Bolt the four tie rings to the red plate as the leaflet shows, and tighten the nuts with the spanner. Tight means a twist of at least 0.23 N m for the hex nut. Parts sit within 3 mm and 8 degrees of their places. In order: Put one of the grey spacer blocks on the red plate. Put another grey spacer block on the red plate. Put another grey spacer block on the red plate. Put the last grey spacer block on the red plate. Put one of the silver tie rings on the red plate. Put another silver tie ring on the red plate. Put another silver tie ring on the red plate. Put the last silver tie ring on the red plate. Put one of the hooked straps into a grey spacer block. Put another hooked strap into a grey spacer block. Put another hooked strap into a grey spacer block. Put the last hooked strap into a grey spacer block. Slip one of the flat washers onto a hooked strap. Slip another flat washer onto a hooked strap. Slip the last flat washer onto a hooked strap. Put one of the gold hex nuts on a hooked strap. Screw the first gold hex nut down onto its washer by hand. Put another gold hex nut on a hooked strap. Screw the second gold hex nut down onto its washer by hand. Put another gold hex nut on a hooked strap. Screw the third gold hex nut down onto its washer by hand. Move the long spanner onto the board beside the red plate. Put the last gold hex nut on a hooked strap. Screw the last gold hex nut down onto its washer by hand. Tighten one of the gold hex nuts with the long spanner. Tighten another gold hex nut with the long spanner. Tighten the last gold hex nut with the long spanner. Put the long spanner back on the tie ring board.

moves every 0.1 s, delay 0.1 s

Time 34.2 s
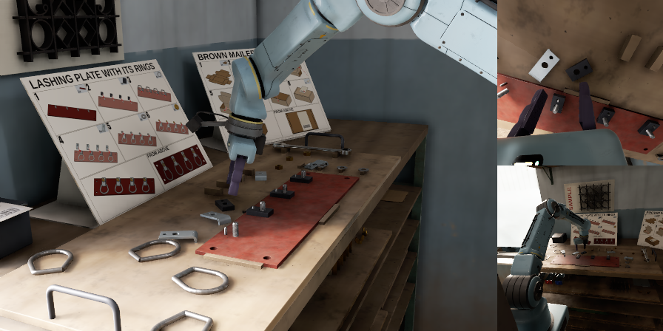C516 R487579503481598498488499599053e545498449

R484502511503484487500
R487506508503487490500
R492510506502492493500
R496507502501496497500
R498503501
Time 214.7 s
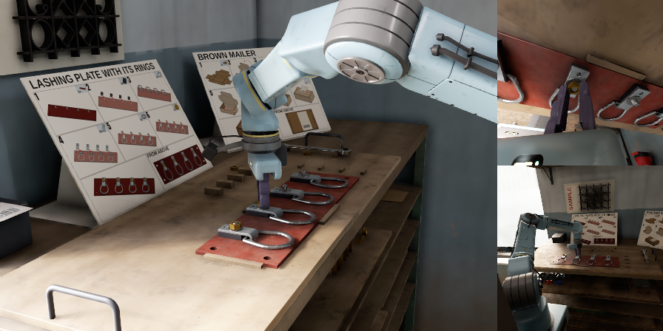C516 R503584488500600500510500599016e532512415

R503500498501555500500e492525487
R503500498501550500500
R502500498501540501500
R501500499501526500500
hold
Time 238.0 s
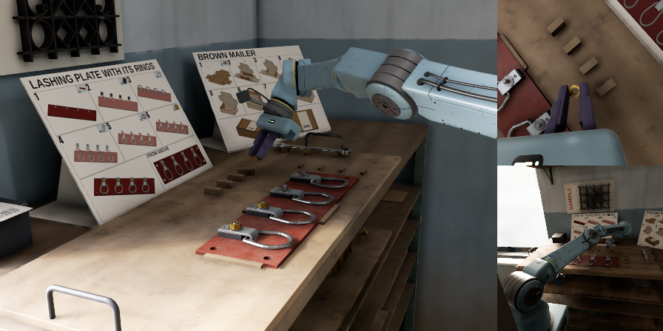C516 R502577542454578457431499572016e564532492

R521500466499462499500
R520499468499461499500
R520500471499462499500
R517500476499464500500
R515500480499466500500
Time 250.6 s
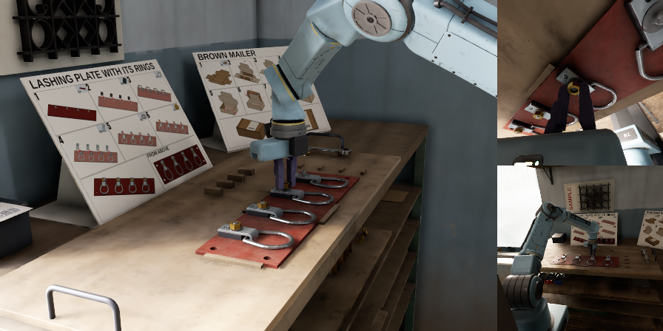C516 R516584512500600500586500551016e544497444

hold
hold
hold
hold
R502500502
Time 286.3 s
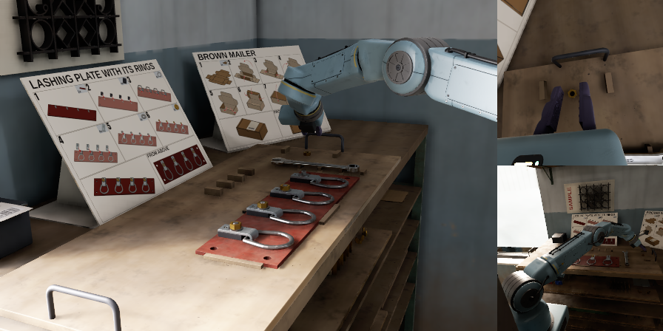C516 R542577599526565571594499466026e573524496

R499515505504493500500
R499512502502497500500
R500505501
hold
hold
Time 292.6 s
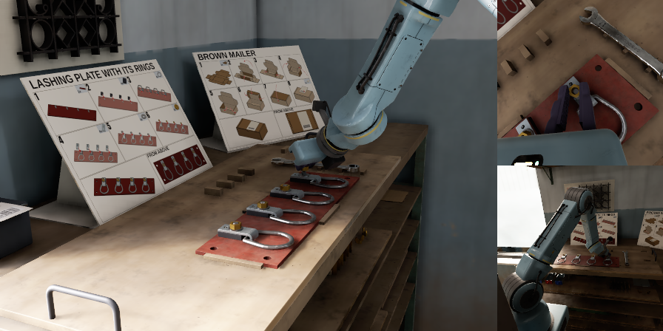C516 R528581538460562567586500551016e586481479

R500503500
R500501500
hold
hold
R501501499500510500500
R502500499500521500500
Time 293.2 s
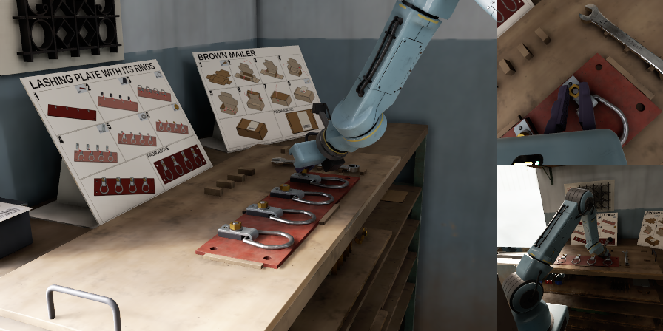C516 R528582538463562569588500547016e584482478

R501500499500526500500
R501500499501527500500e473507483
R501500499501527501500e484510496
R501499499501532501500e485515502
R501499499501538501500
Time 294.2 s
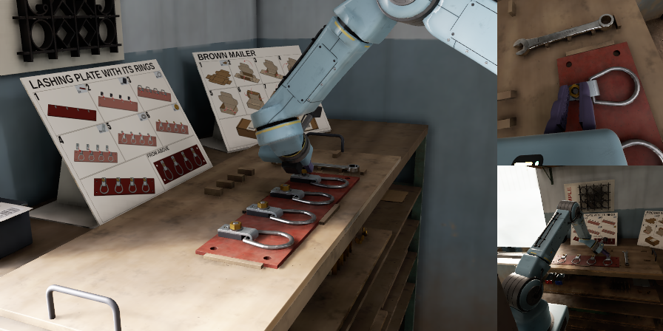C516 R529582536538562569587500451016e561495470

R500500500500500500516
hold
hold
hold
hold
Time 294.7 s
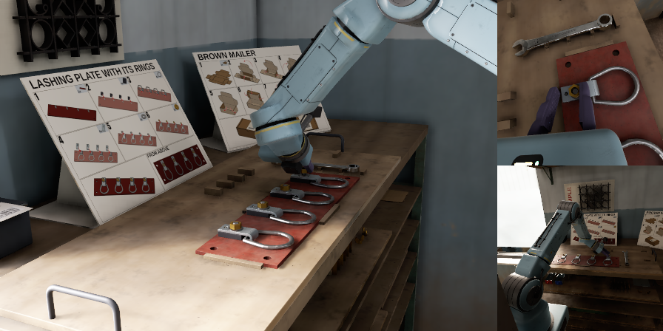C516 R530582536538562568587500451032e561495470

R501500499
R504500498
R505500498496496502500
R503500500491489504500
R502501502484481506500
R500502502479476506500
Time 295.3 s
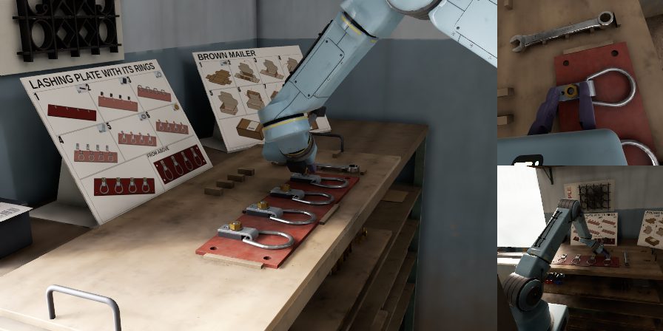C516 R531582535528569566592500462032e570489474

R501501503477474505500
R500501502478475503500
R499501503479476501500e545508536
R498501503480477499500e545520541
R500502503480478498500e540528540
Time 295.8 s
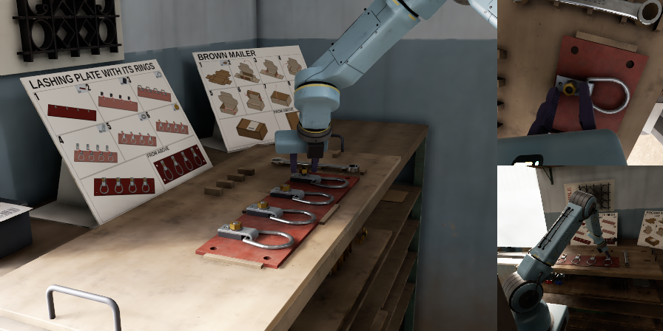C516 R531583536498592539600499507032e593489489

R498502501480478496500e529534535
R497502502481478494500e516538530
R497502501483479493500e506538523
R497501500486484494500
R498501499491490496500
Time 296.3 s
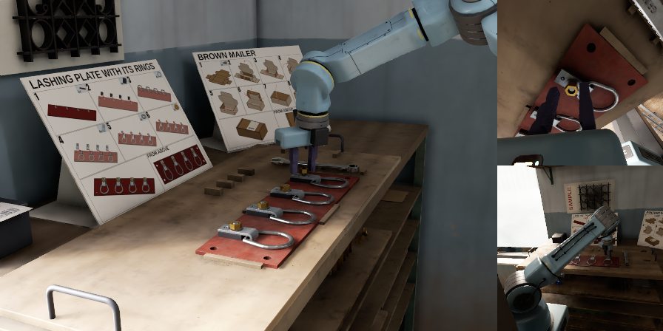C516 R530583537497600505589500545032e600506503

R498500499496495498500e496507502
hold
hold
hold
R500500499500500500468
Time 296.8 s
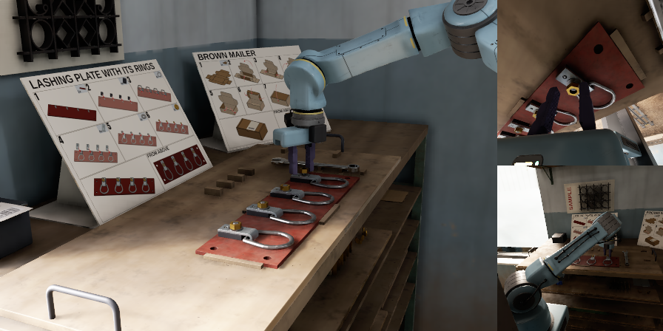C516 R529583537500600499586501551032e599508503

R499499498500502500500
R500499498500513500500
R500500498500526500500
R500500497500538500500e491486490
R501500496500547500500e482475481
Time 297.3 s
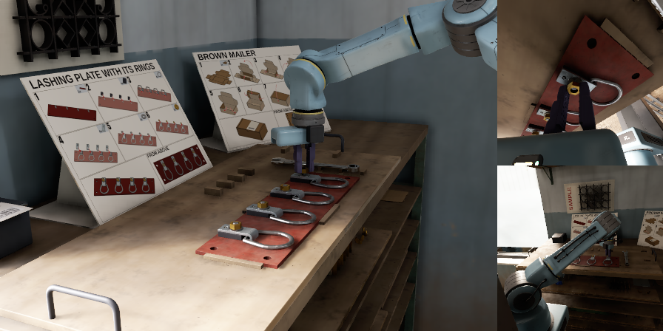C516 R529583536500600499598501518016e598505501

R500501495500553499500e476473475
R500501495500555499500e472475472
R499500496501555499500e477482477
R499500496501553499500e484490484
R499500497500553500500e487493487
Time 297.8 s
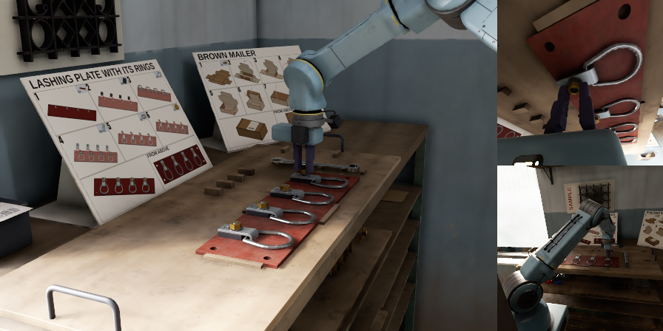C516 R528583534499600500568500427016e586495490

R498500497500555500500
R498500498500556499500
R498500498500555499500
R498500499500555500500
R498500499500556499500
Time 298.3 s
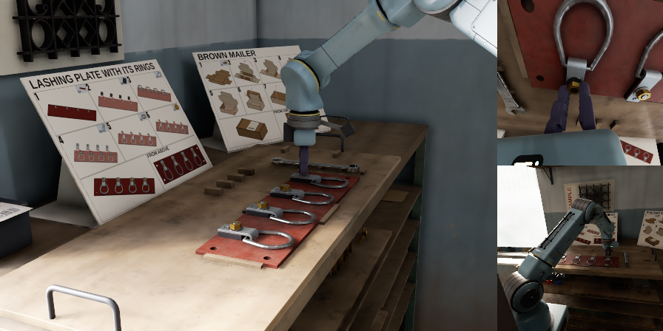C516 R526583534499600500472500404016e578493484

R498500500500556499500
R499500501500556499500
R499500501500556499500
R500500501500555500500
R501500502500556500500e489503493
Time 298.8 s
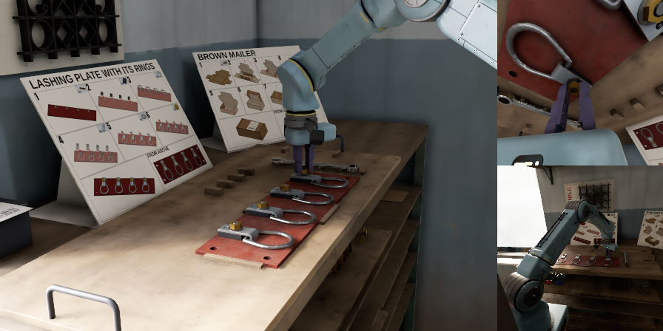C516 R525584535499600501403500476016e570494479

R501500502500555500500
R502500502500555500500
R503500501499556500500
R503500501499556500500
R504500501500556500500
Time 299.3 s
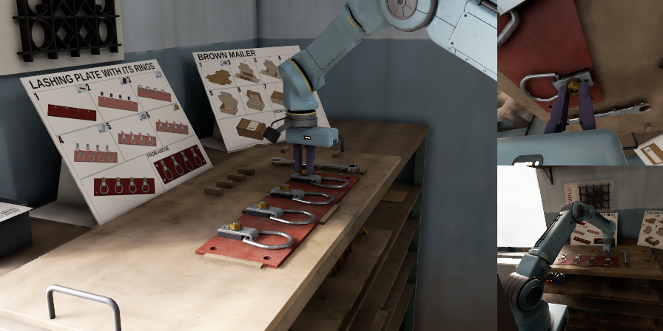C516 R525584537500600501430500571016e563496474

R504500500500555500500
R505500499500555500500
R505500499500555500500
R505500498500555500500
R505500497500556500500
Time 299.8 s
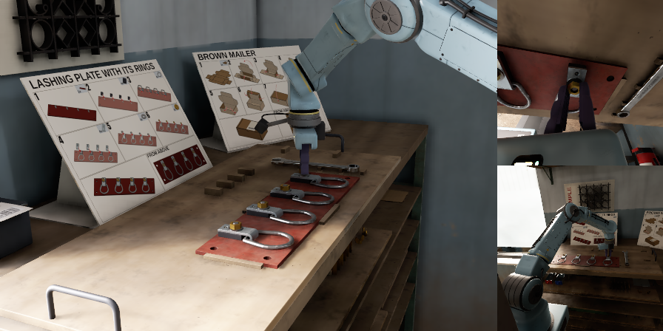C516 R527584537500600500526500597016e556500469

R505499497500555500500
R504499497500547500500
R503499497501536499500
R502499498500522499500
hold
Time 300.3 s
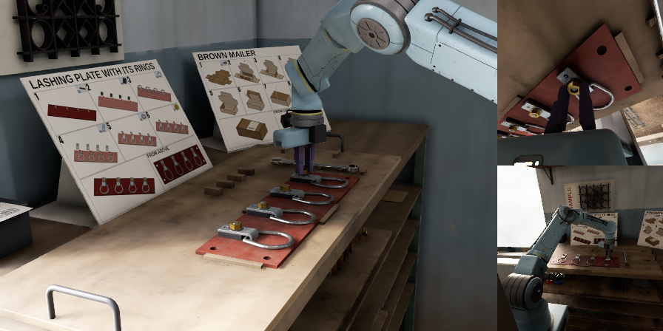C516 R528584536500600499585500552016e551503464

R502499499500501500500
hold
hold
R501499499500499500516
hold
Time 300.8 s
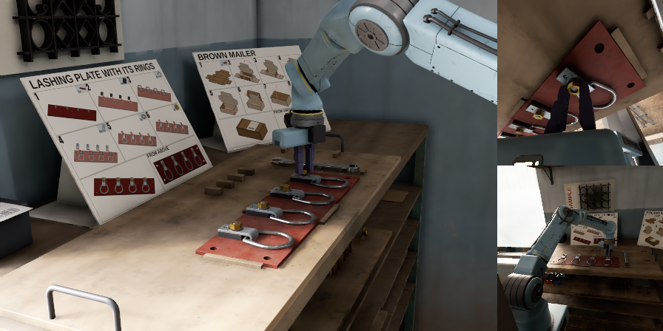C516 R529584536500600500586500551018e551503464

hold
hold
R501501500
R502501502
R503500504
R502500504500490499500
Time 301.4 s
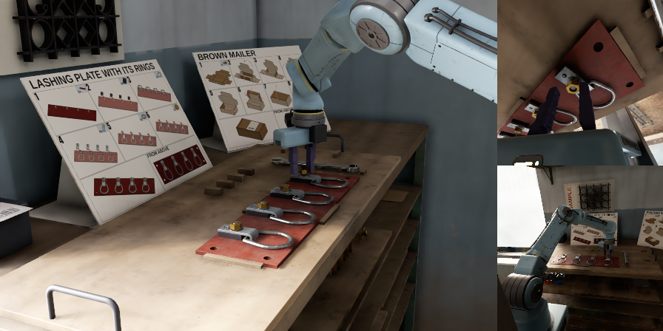C516 R529584537500600500586500551032e551503464

R499500503500477499500
R496500504499462500500
R495500504499451500500
R494500503499446500500
R493500502499445500500
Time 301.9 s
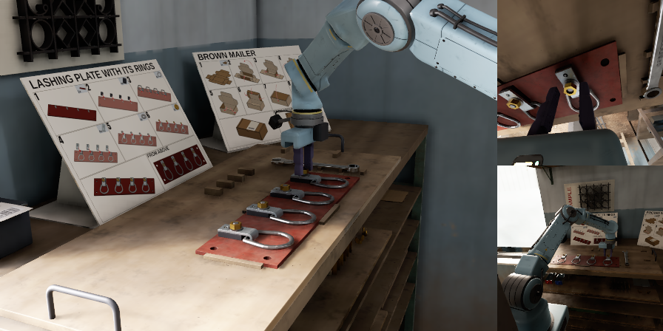C516 R528584539501600500539500592032e556501470

R493500501500445500500
R493500499500445500500
R493500497499445500500
R494500497499445500500
R495500495499444500500e513495510
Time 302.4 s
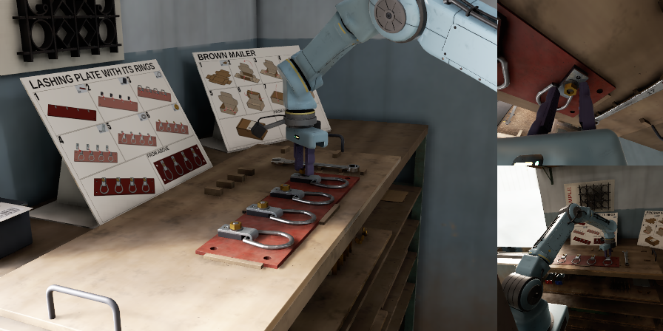C516 R524584539500600500441500581032e562499475

R496500493500444500500e514493509
R498500493500445500500
R499500492500445500500
R500500493499445499500
R502500493499444499500
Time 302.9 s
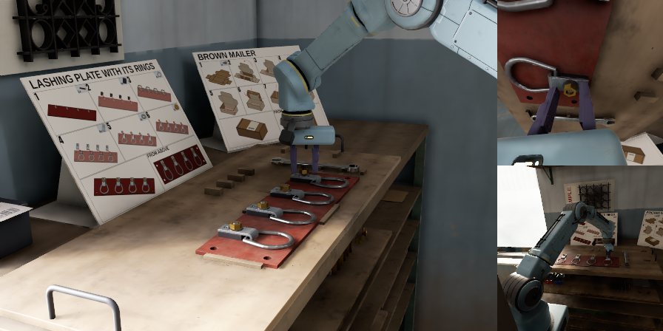C516 R523584535500600501401500489032e569495479

R503500493500445500500
R505500495500445500500
R506500496499445500500
R506500497499445500500
R507500498500445500500
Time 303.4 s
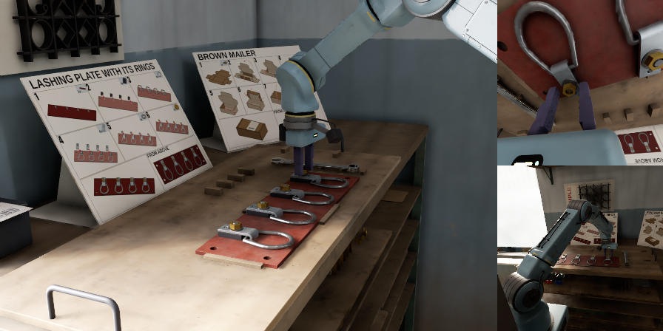C516 R525584532500600500458500409032e577493483

R507500499500444500500
R507500501499445500500
R507500503499445500500
R506500504500446500500
R505500504500447500500
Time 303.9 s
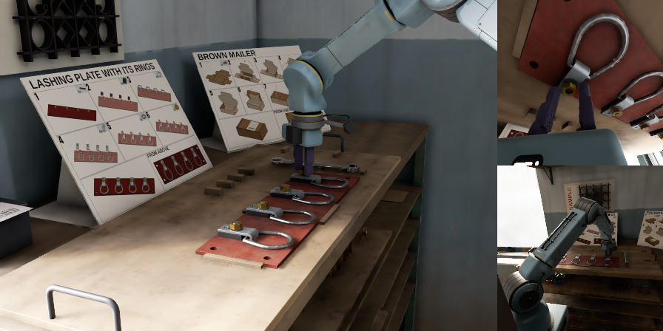C516 R529584532500600500558500418032e586493489

R504501505499447500500e521512520
R503501506499446500500e528521528
R501500508500445500500e528528529
R496499506500446500500e521531525
R495500505500453500500e512526518
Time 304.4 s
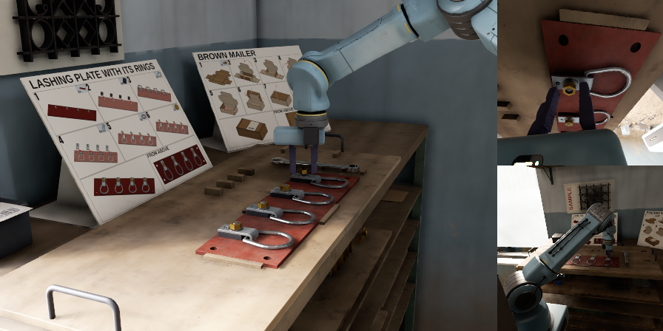C516 R530584535500600500600500506032e598504501

R497501504500463500500e505515509
R498500502499476500500
R499500501499490500500
hold
hold
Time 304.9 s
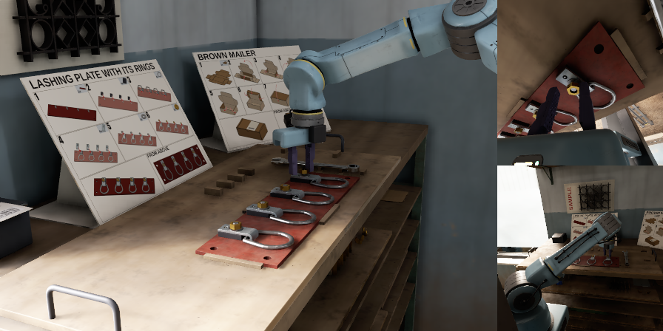C516 R529584537500600499586500551032e599509503

R500500499500500500468
R499500499500502500500
R499499499500513500500
R500500498500526500500
R500500497501539500500e492485490
R500500496500548500500e482475481
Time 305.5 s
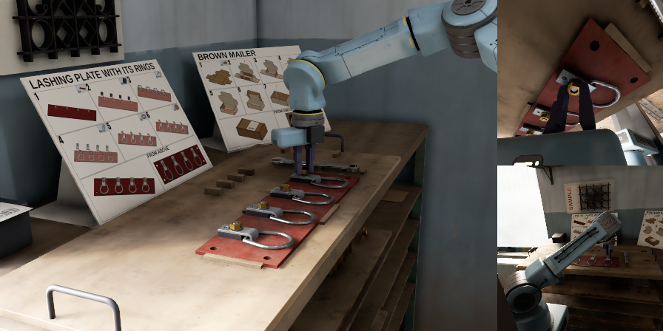C516 R529584536500600499596500527016e597506501

R499500495500553500500e475471474
R499500495501555500500e472474472
R498500496501554500500e477483477
R498500496500554500500
R497500497500553500500
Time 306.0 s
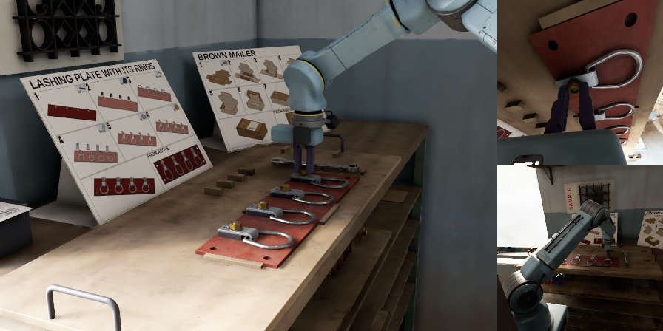C516 R528584534499600500575500434016e586495490

R497500497501554500500
R496500498500555500500
R496499499500556500500
R496499500500555499500
R496499500500556499500
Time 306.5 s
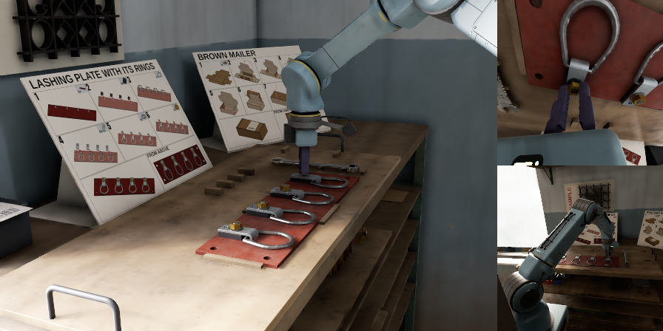C516 R526584534499600500482500402016e578493484

R496499501501555500500
R497499502501555500500
R497499503500556500500
R498499503500555500500
R499499503500555500500
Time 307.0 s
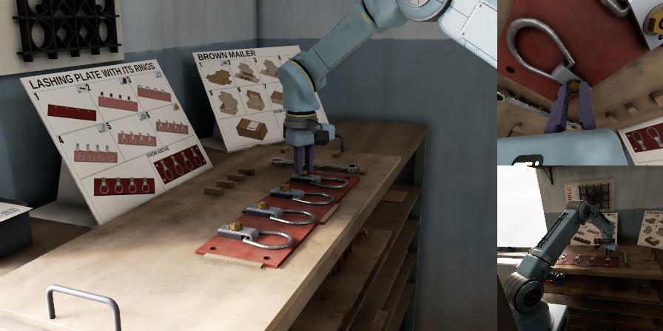C516 R525584535500600500406500466016e570494479

R500499503500556500500
R500499503500556500500
R501499503501555500500
R502499503501555500500e490504493
R503499502500555500500
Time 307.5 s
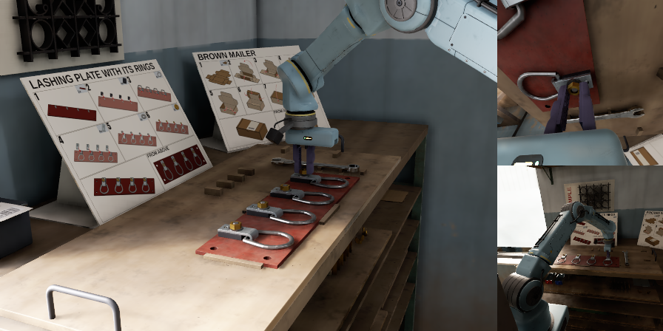C516 R525584537500600501423500564016e563497474

R503499502500555500500
R503499501500555500500
R504499500501555500500
R504499499501555500500
R504499498501555500500
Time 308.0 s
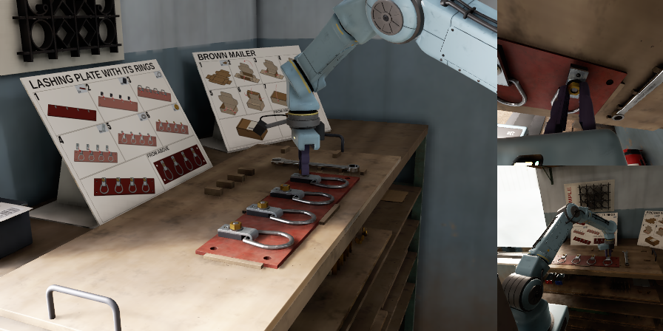C516 R527584538500600500516500599016e556500469

R503499498501555500500
R503499498501547500500
R502499498501536500500
R501499498500521500500
R500499499500508500500
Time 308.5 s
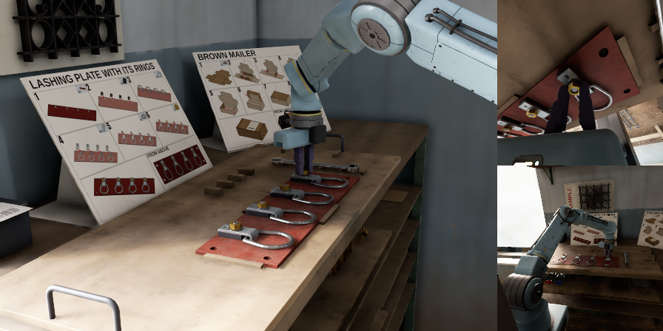C516 R528584537500600499582500557016e551503465

hold
hold
R500499500500499500516
hold
hold
